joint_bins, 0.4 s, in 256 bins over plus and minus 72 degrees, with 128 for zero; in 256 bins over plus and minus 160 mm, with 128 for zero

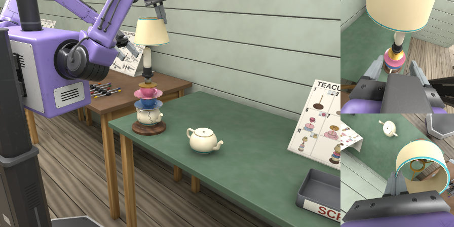R joints 159 24 44 88 -11 -113 38, 493 -194 474, 17 -23 -96, -57 77 -29, 5. L joints 151 14 28 112 59 -46 -97, 449 -38 325, -1 -82 -57, -100 1 0, 75. Torso joints 696. Base. Camera -458 -942 594, 74 55 -40, 60 -80 0

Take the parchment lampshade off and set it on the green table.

113 121 113 102 129 125 142 0 122 124 133 126 130 135 124 203 128 128 128 128
